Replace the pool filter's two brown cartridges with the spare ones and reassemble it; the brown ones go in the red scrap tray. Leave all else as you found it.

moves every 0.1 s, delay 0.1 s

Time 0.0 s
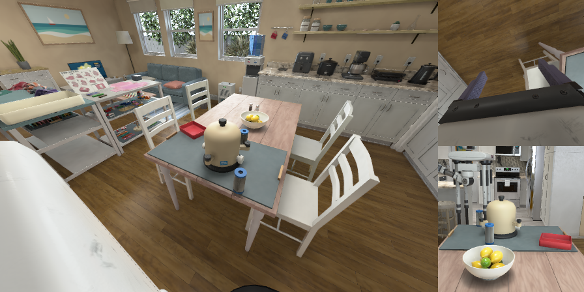C536 R615576262499600500416499555110e574553189 E533537

hold
B500501500
B501503500
B502506500
B503509500
B504512500
B504515500
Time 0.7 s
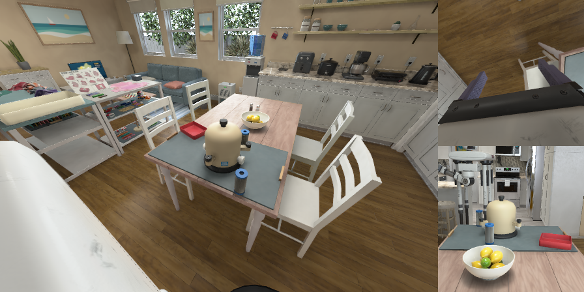C536 R615576262499600500416499555110e574553189 E533537

B505517500
B506520500
B507523500
B508526500
B509528500
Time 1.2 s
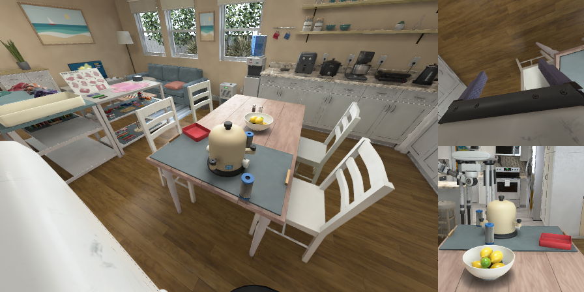C536 R615576262499600500416499555110e574553189 E533537

B509530500
B509532500
B510534500
B511536500
B512538500
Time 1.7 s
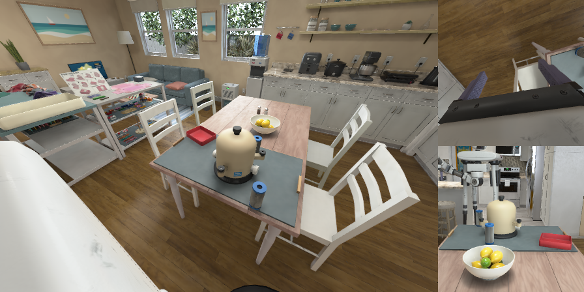C536 R615576262499600500416499555110e574553189 E533537

B512539500
B513541500
B513542500
B513543500
B513544500
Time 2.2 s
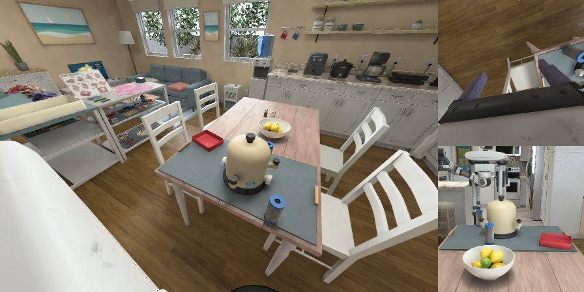C536 R615576262499600500416499555110e574553189 E533537

B514545499
B514545499
B514545500
B513545501
B513546500
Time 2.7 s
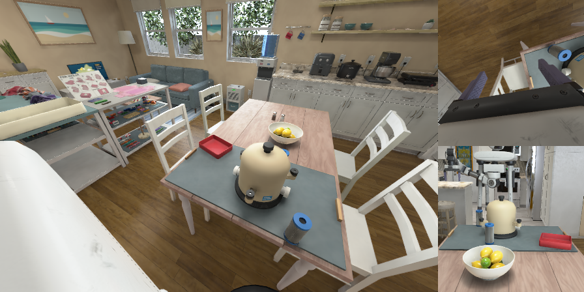C536 R615576262499600500416499555110e574553189 E533537

B514546500
B514545500
B514544500
B513543500
B513542500
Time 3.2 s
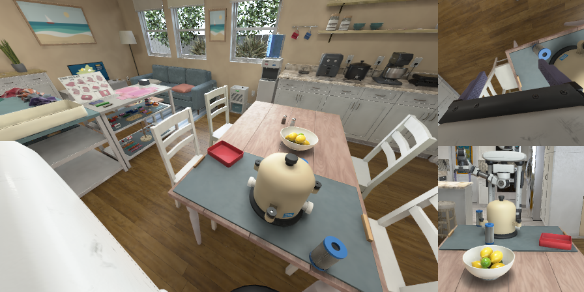C536 R615576262499600500416499555110e574553189 E533537

B512540500
B512539500
B511538500
B511536499
B511534500
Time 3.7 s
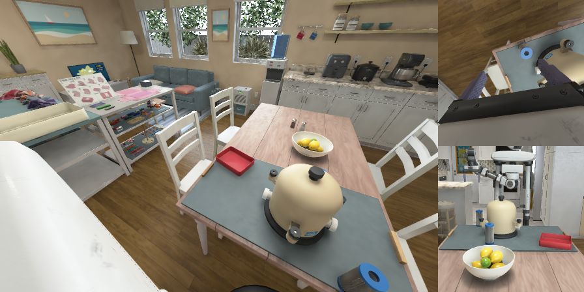C536 R615576262499600500416499555110e574553189 E533537

B510532500
B509530500
B508528500
B508526500
B507523500
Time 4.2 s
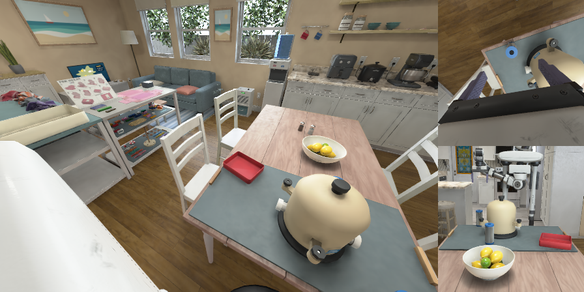C536 R615576262499600500416499555110e574553189 E533537

B506520500
B505517500
B504514500
B504512500
B503509500
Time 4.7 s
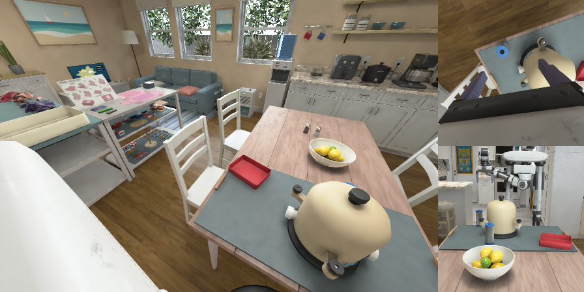C536 R615576262499600500416499555110e574553189 E533537

B502506500
hold
hold
hold
E491502
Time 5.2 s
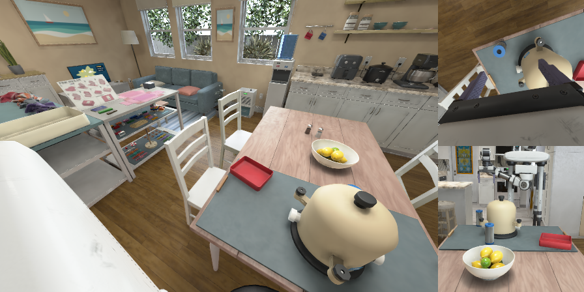C536 R615576262499600500416499555110e574553189 E533537

E468506
E436513
E403520
E376525
E361528
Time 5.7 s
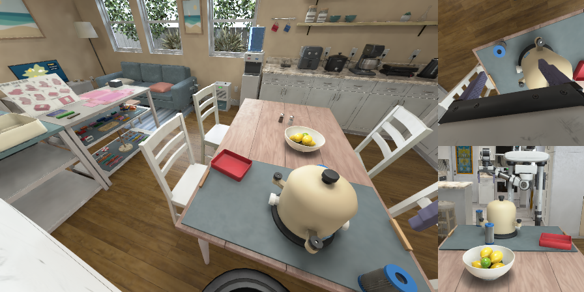C539 R606575286499600500406499535110e582552206 E521539

E360528
E372526
E396521
E431514
hold
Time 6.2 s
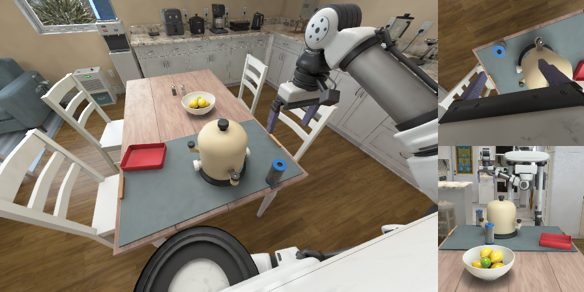C547 R547573342499600500406499466110e580550266 E480548

hold
hold
hold
hold
hold
R499500501500501500460
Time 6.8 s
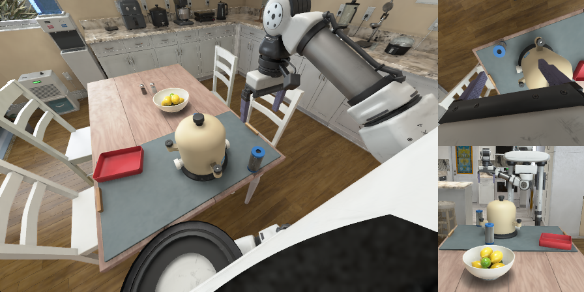C548 R533573347499600499411499455110e576550276 E473549

R496500507499504500460e494487503
R491501515498509499460e489478507
R487508523498514499500e486481516
R484517528498517499460e487491524
R483521530498518499463e487498529
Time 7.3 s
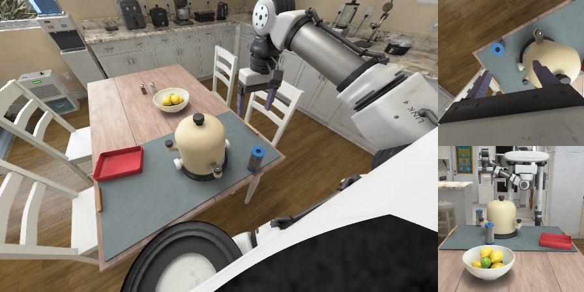C548 R528576356500600496404499473074e570542283 E473549

R483521530498518499500e486500530
R483521529497518500500e485502529
R483521529497517500500e484504530
R482522530497517500500e483506530
R482522530498518500500
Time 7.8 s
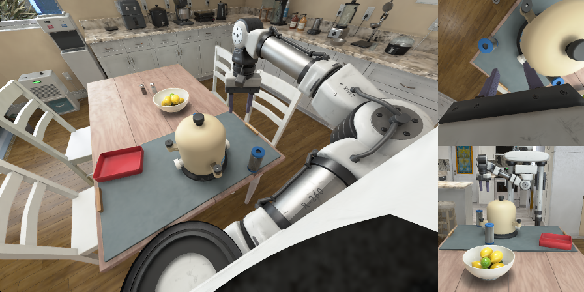C548 R519587370499600490400499503051e563543296 E473549

R483521529498518500500
R483521529497518501500
R482522530497518501500e479511527
R481522530498518501500e478511526
R481521530498518501500e478514524
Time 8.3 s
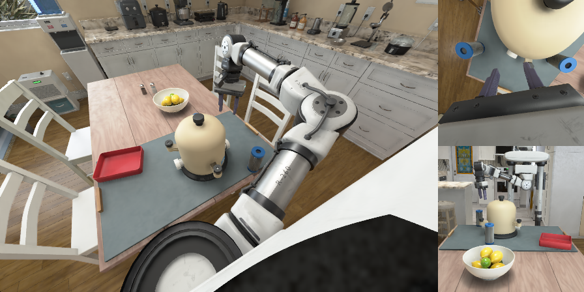C548 R509599386494599485407500537051e553549312 E473549

R483523529498517502500e477515525
R484532527498515502500
R487539522499513501500
R492538513499508501500
R497531505500503501500
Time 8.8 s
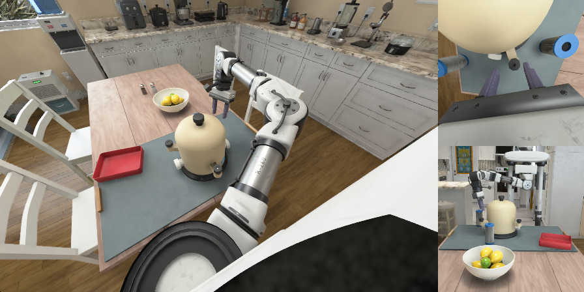C548 R501615400488598483421500561051e541559325 E473549

R500519501
R501508500
hold
hold
hold
R500510501e499501501
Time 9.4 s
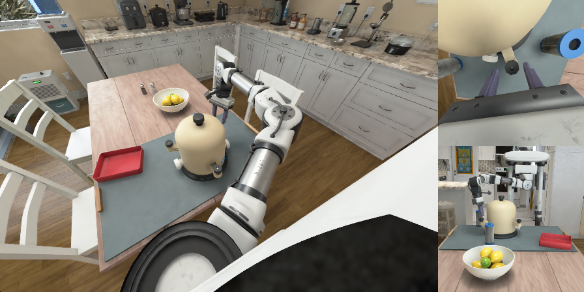C548 R500623401487598484422500562051e541564326 E473549

R501521501500501500500
R501525501
R501523501
R501514501
hold
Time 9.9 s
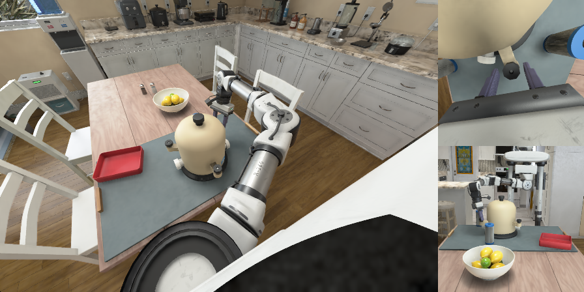C548 R501632401486598484422500563051e542568326 E473549

R500500500
R500500500500500500478
R500500500
hold
hold
hold
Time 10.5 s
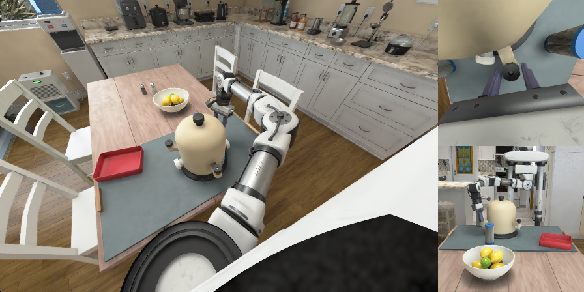C548 R501633401486598484422500563036e542569327 E473549

hold
R500500500500499500500
R500500500500493500495
R500500500500487499500
R500500500500484499500
R500500500500485500510e494497503
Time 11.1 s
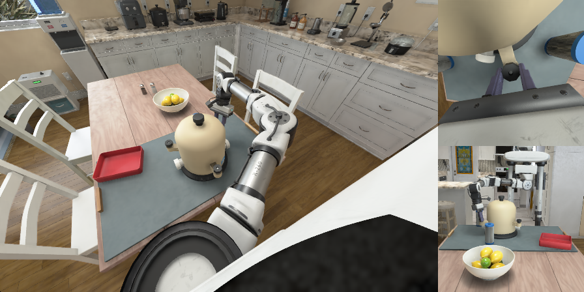C548 R501633401488598483416500555033e540569327 E473549

R500500500500491500505
hold
hold
hold
hold
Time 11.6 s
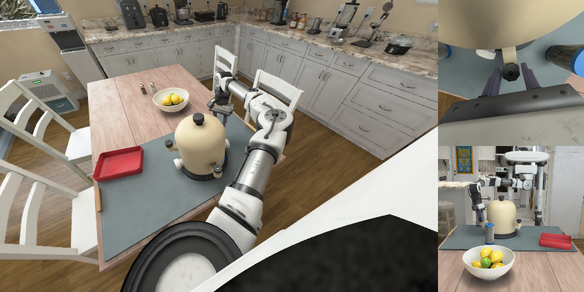C548 R501633401491598481410500543038e539569328 E473549

hold
hold
R503499509
R505498516
R506498511
R506499500
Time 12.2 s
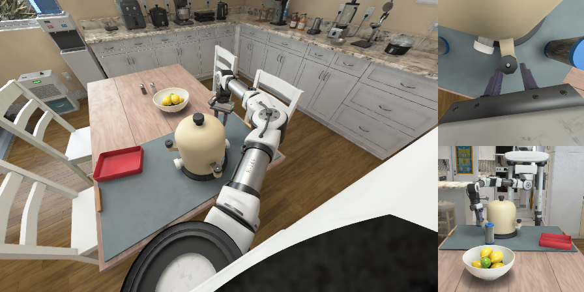C548 R502632405491598481410500543038e536569330 E473549

R501500490
R494500483
R492500479
R492500480
R493500488
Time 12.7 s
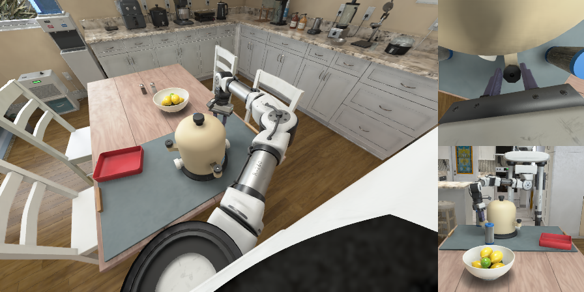C548 R500632399491598482410499543038e541568327 E473549

R493500499
R499500510
R506500516
R508500520e483500510
R508500519
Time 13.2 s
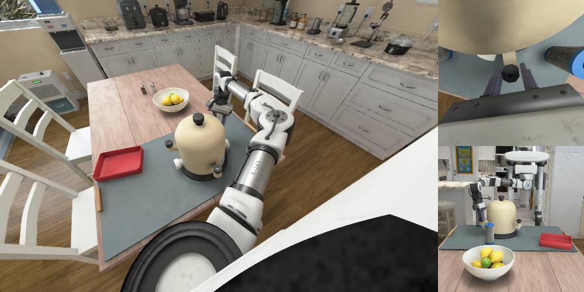C548 R501632401491598481410500543038e539569328 E473549

R507500512501499500500
R507500501
R501500490
R494499484
R492499479
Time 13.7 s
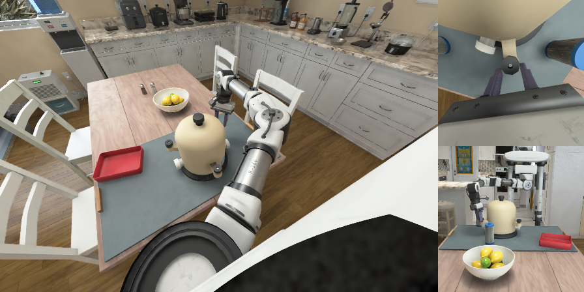C548 R502632403491598482409499542038e537569329 E473549

R492500480
R493500488
R493499499
R499500510
R506500517
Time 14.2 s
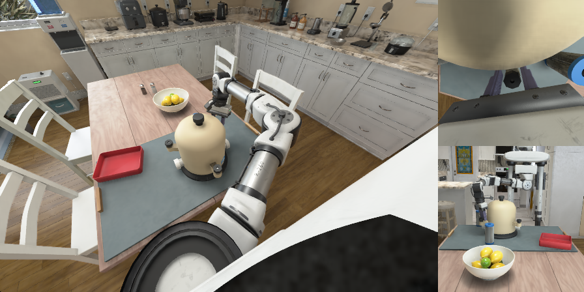C548 R499632398491598481409500542038e542568326 E473549

R508500520
R508500519
R507500512
R507500501e502497499
R502500490e511493494
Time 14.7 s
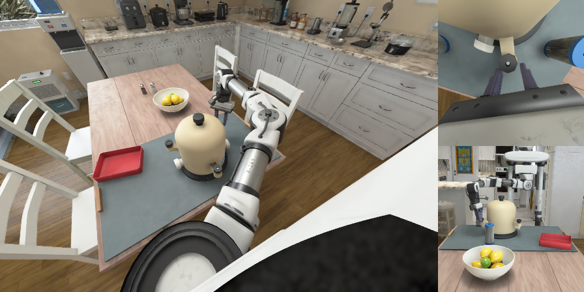C548 R503632405491598481409500542038e535570330 E473549

R495500484
R492500479
R492500480
R493500488
R493500499
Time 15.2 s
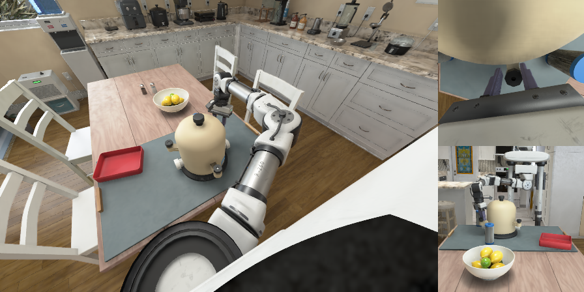C548 R500632397491598482409500542038e542568326 E473549

R499500510
R506500517
R508499520
R508500519
R507500511
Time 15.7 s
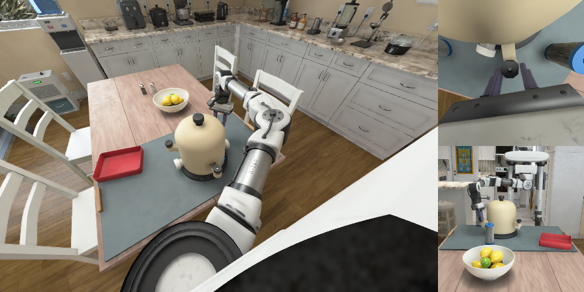C548 R501632404491598481409500542038e537569329 E473549

R507500501
R501499490
R494499484e515492490
R492499480
R492500480
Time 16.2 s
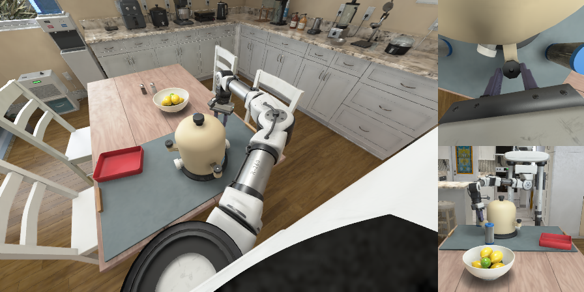C548 R501632401491598482409499542039e539569328 E473549

R493500488
R494500499
R499500510
R505500517
R508500520
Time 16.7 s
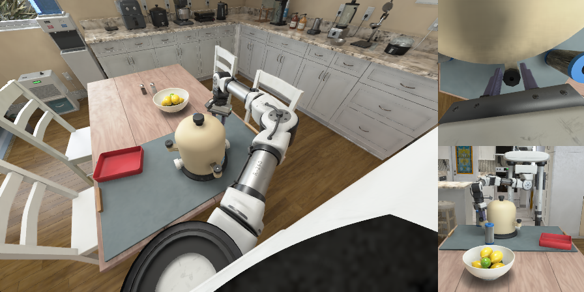C548 R500632399491598481409500542038e541568327 E473549

R508500519
R507500512
R507500501
R501500490
R494499483e515493491
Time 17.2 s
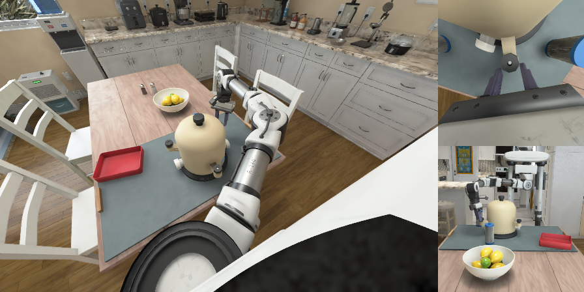C548 R503632405491598481409499542038e536570330 E473549

R493499479e516492490
R492499480e513494492
R497500487
R499500495
hold
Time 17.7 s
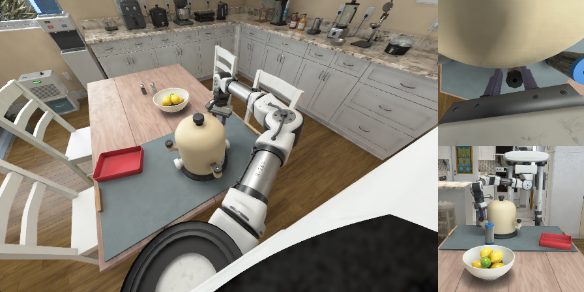C548 R500632397491598482409499542038e543567325 E473549

hold
R497500501
R495500504
R499500511
R505500517
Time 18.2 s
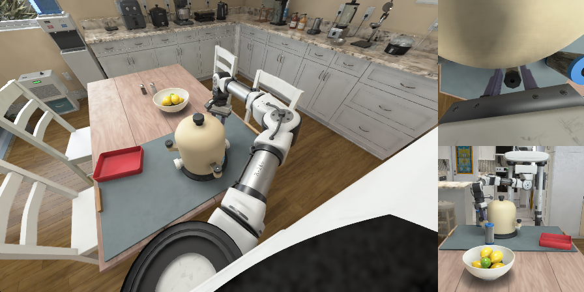C548 R499632398491598481409500542038e542567326 E473549

R508500520
R508501519
R507501511
R507500501
R501499490
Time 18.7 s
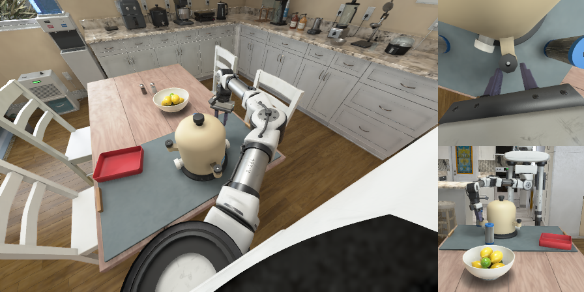C548 R503632405491598481409500542038e535570330 E473549

R494499484
R493500479e516492490
R492500480
R493500488
R493500499
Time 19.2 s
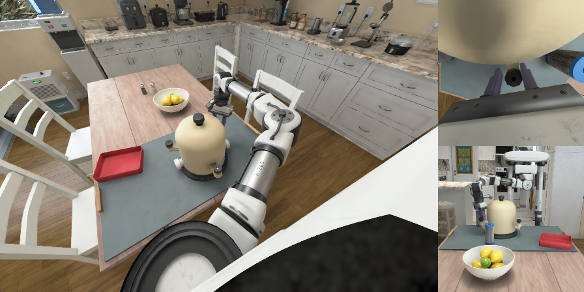C548 R499632397491598482409500542038e542567326 E473549

R499500510
R506500516
R508500520
R508500519
R507500512
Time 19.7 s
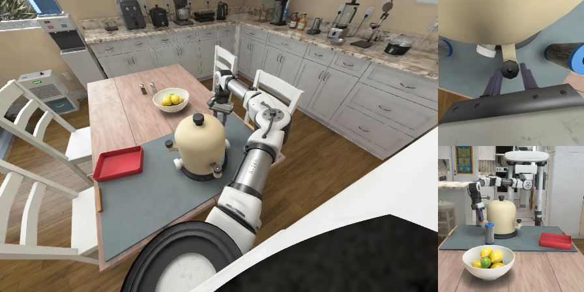C548 R502632403491598481409500542038e537569329 E473549

R506500501
R501500490
R495500484
R493500480e516492489
R493500480
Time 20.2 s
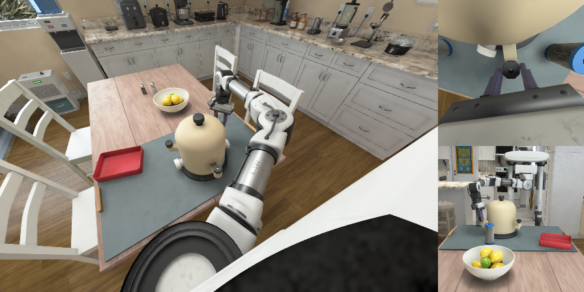C548 R501632401491598482409499542038e539569328 E473549

R492500488
R494500499
R499500509
R506500516
R508500521
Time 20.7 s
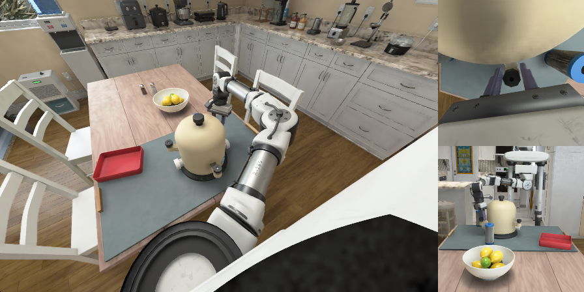C548 R500632399491598481409500542038e541567327 E473549

R508500520
R508500511
R506500501
R501500490
R494500484
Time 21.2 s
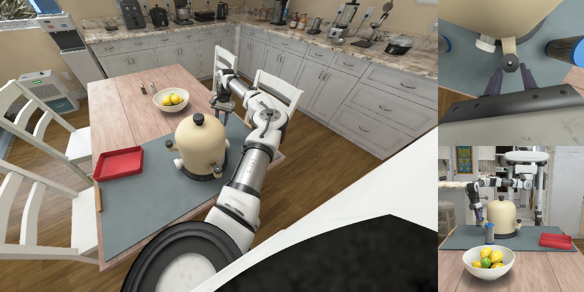C548 R503632404491598481409500542038e536569330 E473549

R492500479e516494490
R493500480e514492490
R492500488
R494500499
R499500510
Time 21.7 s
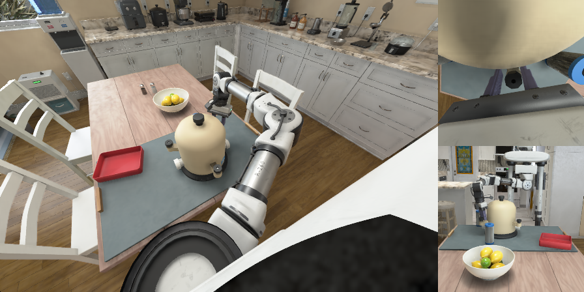C548 R499631397491598482409500542038e542567326 E473549

R506500516
R508500520
R508500520
R508500511
R506500501
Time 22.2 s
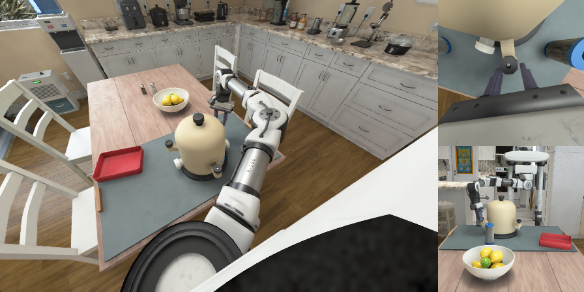C548 R502631405491598481409500542038e536569330 E473549

R501500490
R494500483
R493500480
R492499481e513492491
R493500489
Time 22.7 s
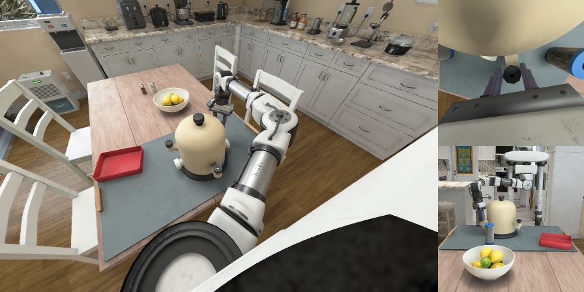C548 R500631398491598482409499542038e541568327 E473549

R493500500
R499500510
R506500516
R509500520
R508500519
